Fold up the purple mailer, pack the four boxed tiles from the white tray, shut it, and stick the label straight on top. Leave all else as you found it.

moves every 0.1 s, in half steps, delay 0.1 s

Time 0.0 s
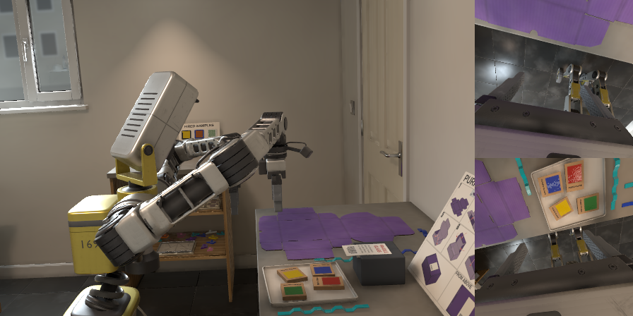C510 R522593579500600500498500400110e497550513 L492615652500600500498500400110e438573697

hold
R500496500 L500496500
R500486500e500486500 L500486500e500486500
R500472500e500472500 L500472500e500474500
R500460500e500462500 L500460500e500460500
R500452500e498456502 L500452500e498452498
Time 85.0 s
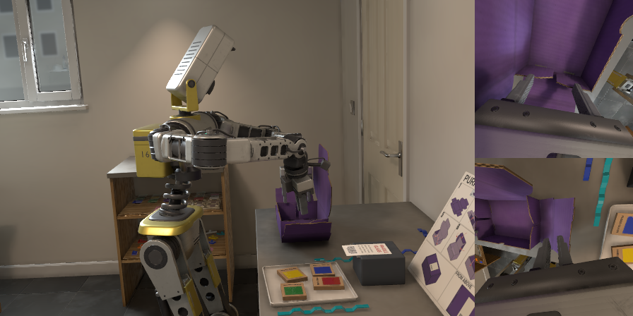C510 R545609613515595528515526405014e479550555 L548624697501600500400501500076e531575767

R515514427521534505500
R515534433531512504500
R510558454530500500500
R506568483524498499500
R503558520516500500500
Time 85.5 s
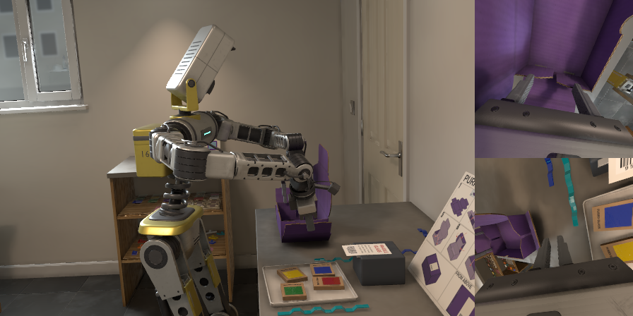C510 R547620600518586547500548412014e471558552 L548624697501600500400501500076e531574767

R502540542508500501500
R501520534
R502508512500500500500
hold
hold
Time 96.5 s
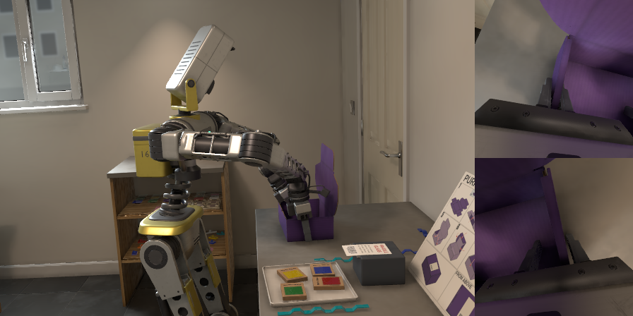C510 R550640646515599502504502400049e511556588 L553637699554584503507499400010e527581768

L503536508502498502503
hold
L503532510502498502500
hold
hold
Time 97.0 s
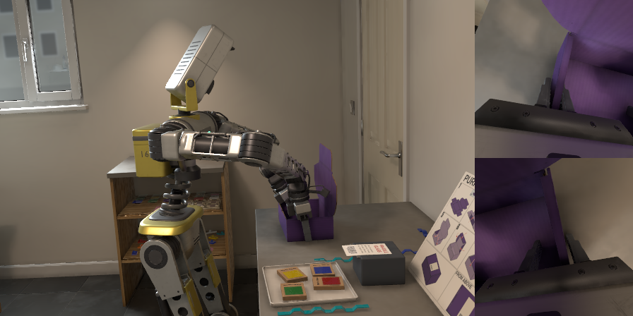C510 R550640646515599502504502400049e511556588 L552638699551586503507499400013e527581769

hold
R497484496e502480502 L513512506
R497446496e497456496 L519496506503498494495
R494414499 L519494504
R482406498 L508498503
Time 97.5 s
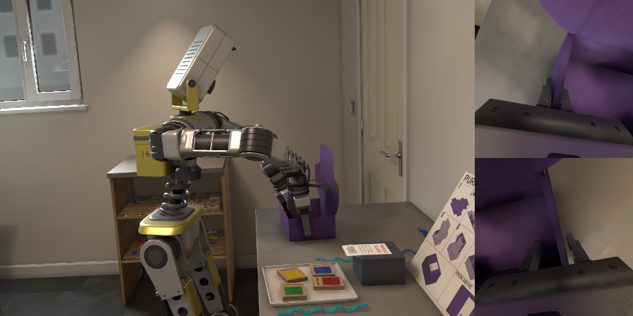C510 R549633646514599501504500400050e511552587 L554638699551586504507500400010e527581768

R478410499
R479422493498496500500 L504500497500500498497
R489454459498474502500 L520502483500502498500
R500484421497452504500e458492445 L536500467500504498500
R505500402497442504500e451500438 L543502460e524498465
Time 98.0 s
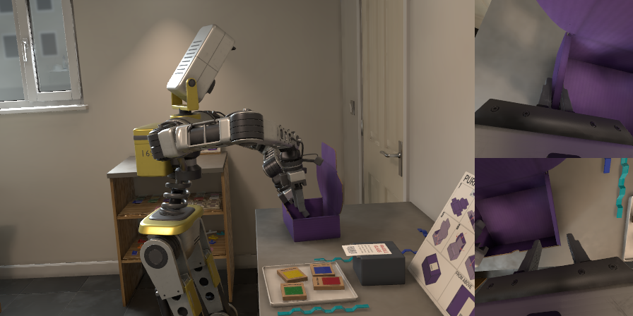C510 R545614637513599501522499402050e503540576 L558637696553585503506500400009e529581765

R505502402495438505500 L545502460500504500500
R505502404495438505500 L543502460
R505502404495438505520 L543500460500504498500
R505502402495438505500 L543500460500504498500
R507502404495438505500 L543502460500504498500
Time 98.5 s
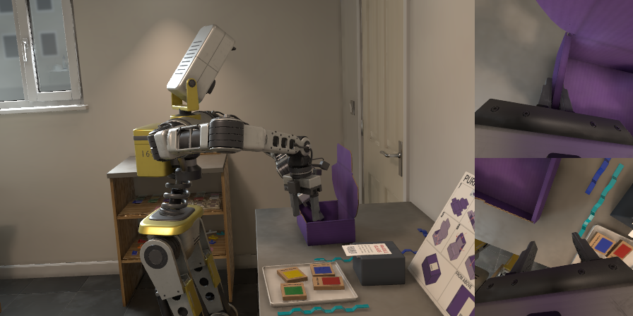C510 R546614613508600503567497426070e492542565 L569637686553585501503500400009e533581757

R509502404495438505500e467502476 L543502458500504498500
R511504404495438505500 L541502462500504498500
R514504405495438505500 L527502476
R512508408497440504500 L509502493500500498521
R510524412496448503500
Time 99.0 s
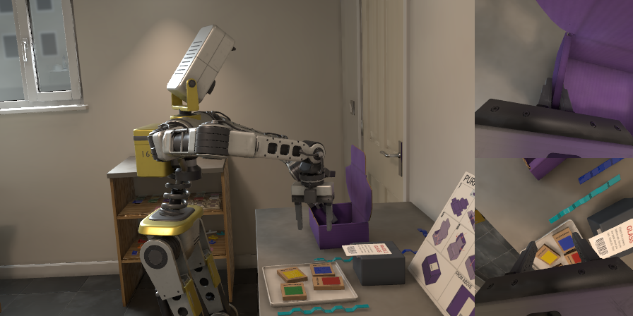C510 R549615585501600502598499479070e483545558 L578637677552585500500500400021e537581748

R510544424496458503500 L496496501
R506552455496476501500 L480464501500500500500e505480507
R502548486 L464428503e510466511
R500528500 L456402502e511460511
R500510502500500500500 L456398506502504500530
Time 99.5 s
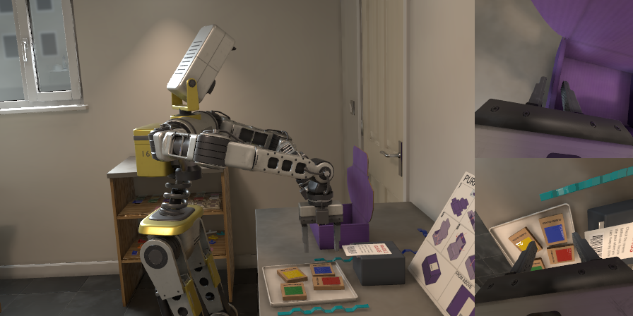C510 R551626575500600500600500498070e483550558 L573627677553585500500500400030e537577749

L472428520506524503500
L489468536511546505500
L498486547511558507500
L500488546511560507500
L498488545511560507500
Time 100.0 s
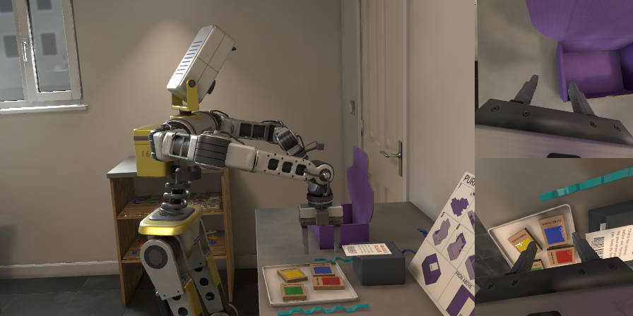C510 R551626575500600500600500498070e483551558 L568613686547587486461507408060e534567766

L498490545513560506500
L500490544513560506500
L500490544511560507500
L498488545511560507500e469476540
L498488545513558504500e476476529
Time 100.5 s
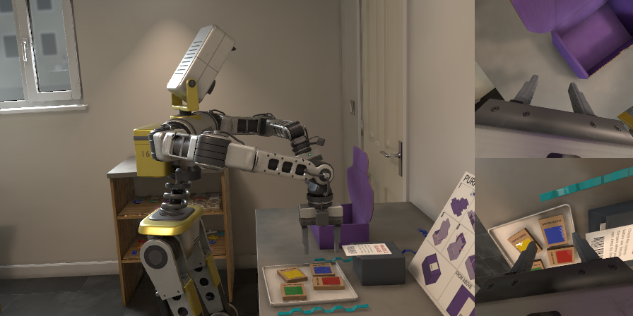C510 R551626575500600500600500498070e483551558 L567610697532591475421511440060e526562778

L498490545513560504500
L500490546513560506500
L500490544513560506500
L497490541511556505500
L497494527506536503500
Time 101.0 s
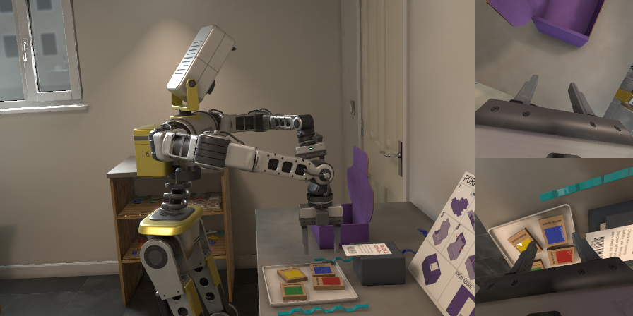C510 R551626575500600500600500498070e483551558 L567607709512596473401510491060e520558784

hold
hold
hold
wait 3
R498498500 L498500500
hold
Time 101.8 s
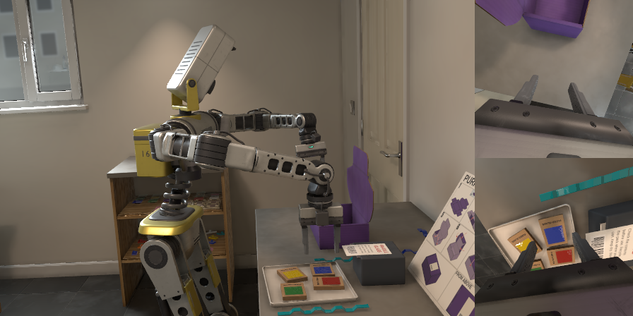C510 R551626575500600500600500498070e483551558 L566607711508596474400509502060e520558785

hold
hold
R498534500e506510503
R496564501e511518507
R496566501
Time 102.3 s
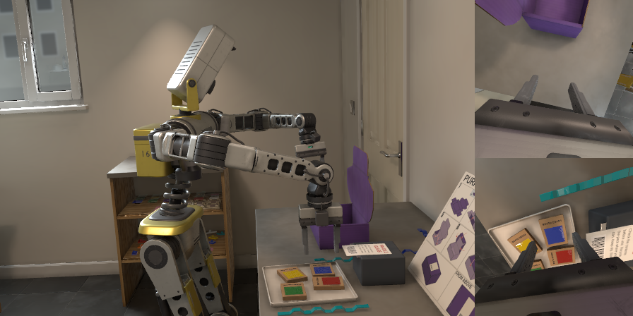C510 R550630575500600500600500498070e484552558 L566607712508596474400509501060e520558785

R500548500
R500530500
R500516500
hold
hold
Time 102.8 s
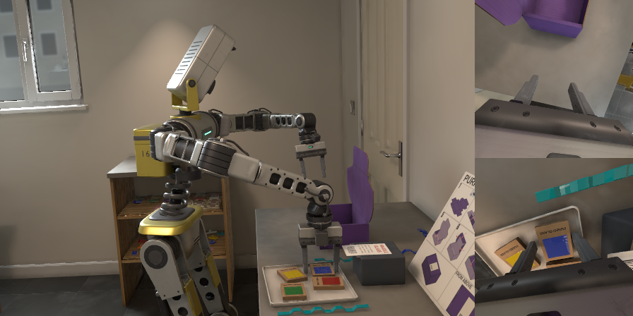C510 R550640575500600500600500498070e486556559 L566607711508596474400509501060e520558785

R500500500500500500484
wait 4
R500500500500500500496
hold
hold
R500478500
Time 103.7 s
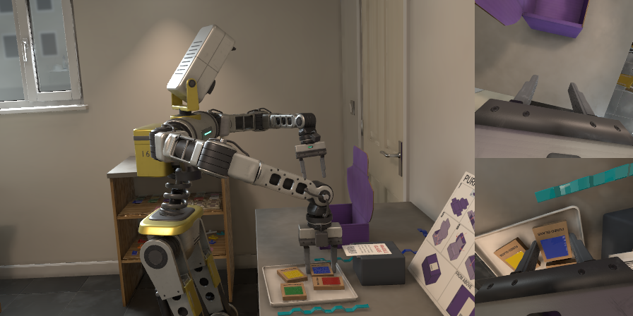C510 R550640575500600500600500498057e486556559 L566607711508596474400509501060e520558785

R500452500500504500500
R502420502500526500500
R503400508500548500500
R511404537500560500500e505456505
R519428568500562500500e527460521
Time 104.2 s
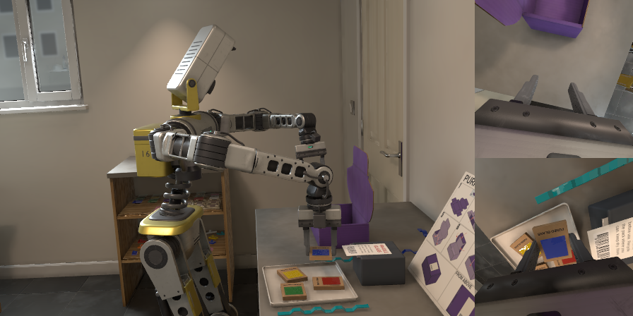C510 R550622576501600500597499474057e483547558 L566607711508596474400509501060e520558785

R527462595500562502500e549476536
R532488607500564502500e559484547
R533498613500564500500
R533498613500564498500
R533500615500564500500
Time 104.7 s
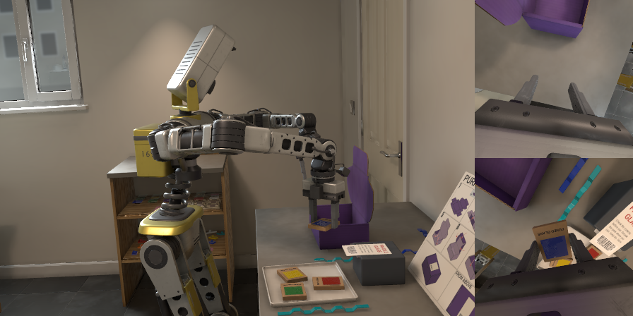C510 R557615600500600499570500429057e495543567 L566607711508596474400509501060e520558785

R533500613502564500500e558494573
R533498613502562500500
R533496613500562498500
R533500615500554498500
R534502617500540500500
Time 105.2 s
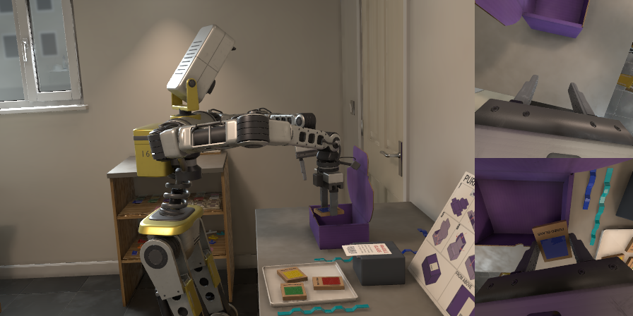C510 R566614631500600500520500402057e511543588 L566607711508596474400509501060e520558785

R534506617500522500500e535514610
R531510611e525518610
R520524576e514526579
R511532537e503526538
R505522509e500512512
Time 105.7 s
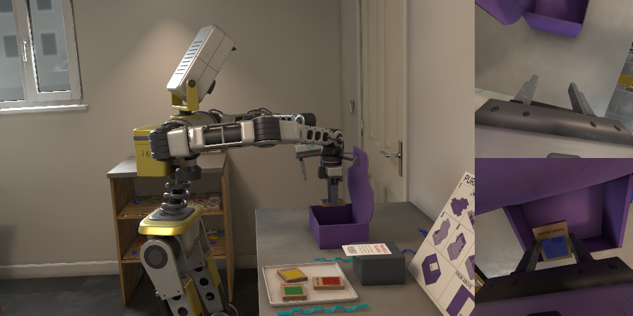C510 R574618660500600499500499400057e519549617 L566607712508596474400509501060e520558785

R502508502
hold
hold
hold
hold
hold
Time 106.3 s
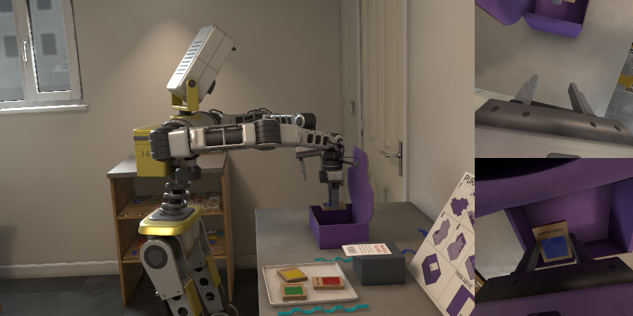C510 R574620660500600499501499400057e519550617 L566607711508596474400509501060e520558785

R500500498
hold
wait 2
R498530500
R498562500
R500582500
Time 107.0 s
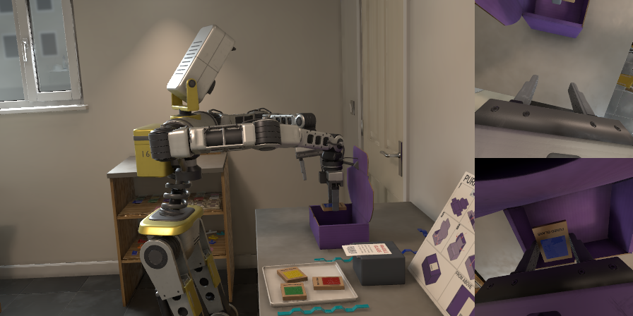C510 R574625660500600499501499400057e519554618 L566607711508596474400509501060e520558785

R502580500
R500560502
R500534500
R500514500
R500504500500500500511
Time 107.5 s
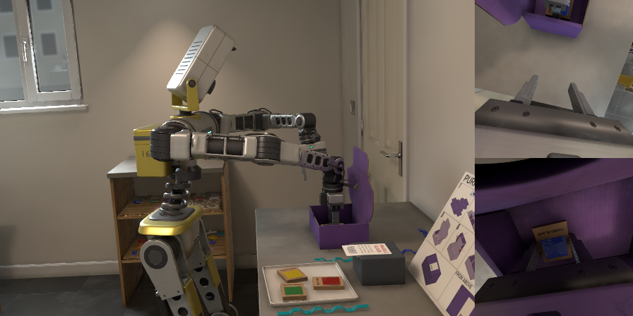C510 R574640660500600499501499400057e519563621 L566607711508596474400509501060e520558785

hold
hold
hold
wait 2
R500446500e502460486
R497394496500502500500e504426471
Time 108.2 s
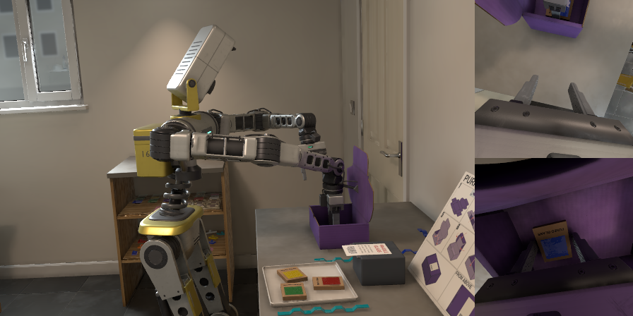C510 R574636660500600500501500400068e519560620 L566607711508596474400509501060e520558785

R487378480500510500500
R470398460500520500500
R456434427500532500500
R446470400500542502500e463454386
R443492387502548502500e455466387
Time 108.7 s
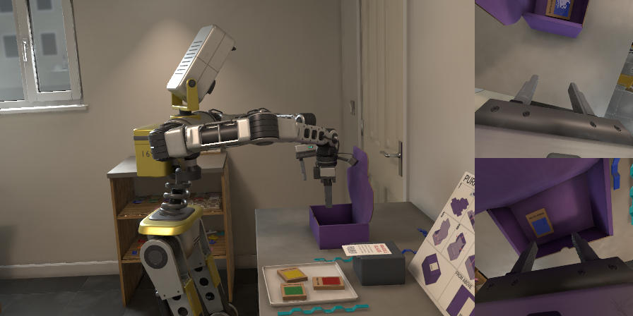C510 R566614646501600499478500402068e514542598 L566607711508596474400509501060e520558785

R442500383500550502500e445474392
R442504383500548502500e438486397
R444504382500548500505e433490406
R444504384500548500500e426488415
R444504384498548502500
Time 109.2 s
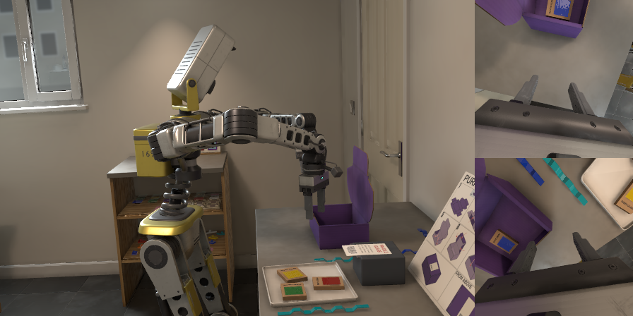C510 R551614614501600500438501422073e497537571 L566607711508596474400509501060e520558785

R444502384500546502500
R444502384500546500500
R444502384498548500500
R445506386498546502500
R448522394500540502500
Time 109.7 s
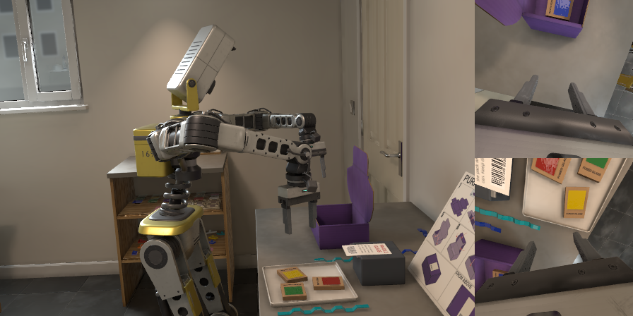C510 R537615586500600500412500452073e478539556 L566607711508596474400509501060e520558785

R455538405500534500500
R472550443500520500500
R491550481
R502532500
R502510502
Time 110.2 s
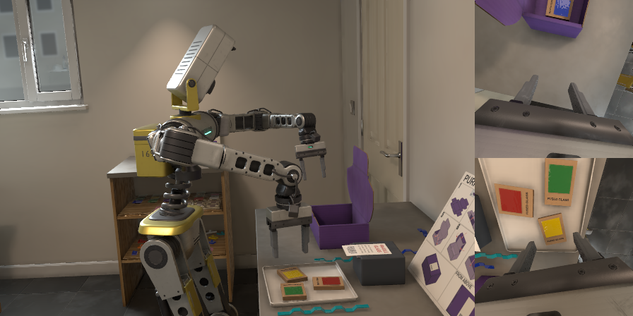C510 R530626570500600500404500471073e465546550 L566607712508596474400509501060e520558785

hold
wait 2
R500500500
hold
R500518500
R500550502
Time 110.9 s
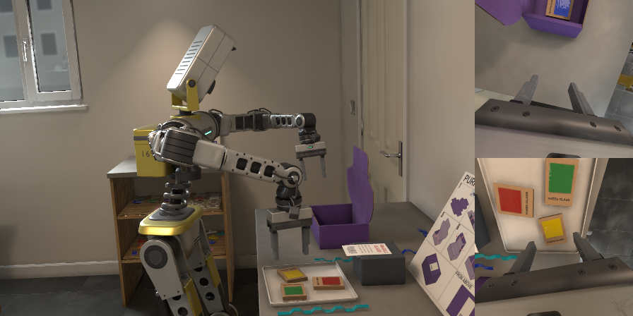C510 R530626570500600500404500471073e465546550 L566607711508596474400509501060e520558785

R500564502e519528504
R500556500e514532502
R500538500
R500522500
R500510500
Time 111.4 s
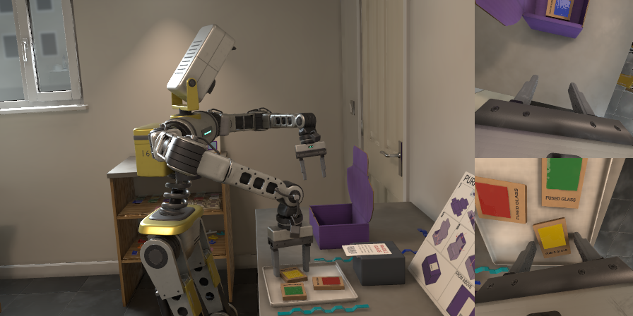C510 R530639570500600500404500471073e468552551 L566607711508596474400509501060e520557785

hold
R500500500
R500500500500500500481
hold
hold
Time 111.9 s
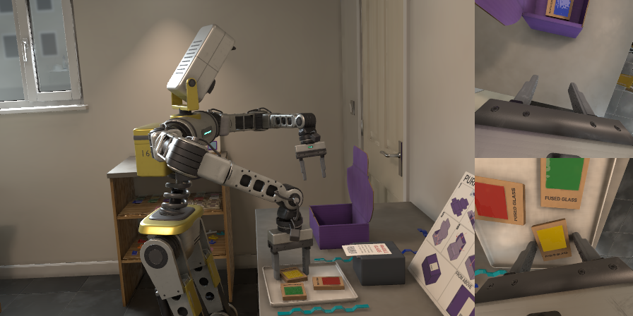C510 R530640570500600500404500471057e468552551 L566607711508596474400509501060e520557785

hold
hold
R500500500500500500496
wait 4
R502500502
hold
hold
hold
R500478500
R500452500498494500500
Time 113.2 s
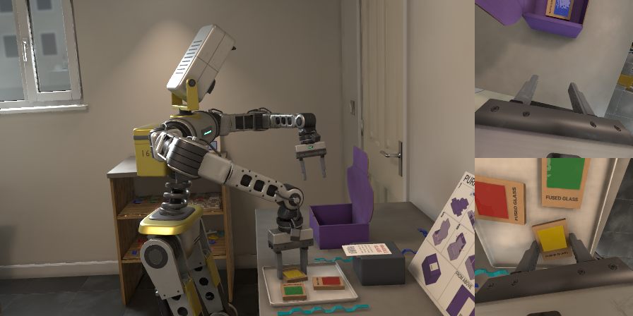C510 R530640571500600500404500471057e469552551 L566607711508596474400509501060e520557785

R500416502500474500500
R507394509500452500500
R529404535500442502500
R553432566500440502500e564466526
R572466585500440500500
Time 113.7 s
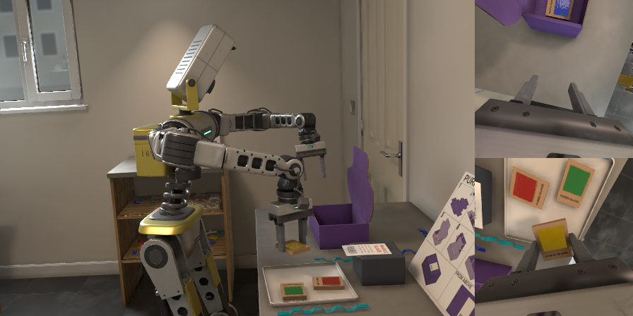C510 R532619574500600500417500444057e467546550 L566607711508596474400509501060e520557785

R579488594500440500500
R580498598500440500500
R582498598500440498500e596498568
R582498598500440498500e589500575
R580498598500442500500e584506584
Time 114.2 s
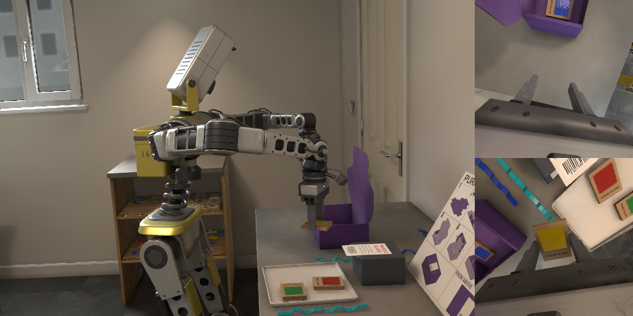C510 R555614601500600499466499406057e497543569 L566607711508596474400509501060e520558785

R572500601502450500500e576512589
R565502606502460498500
R553506614500476498500
R541510612
R522524578
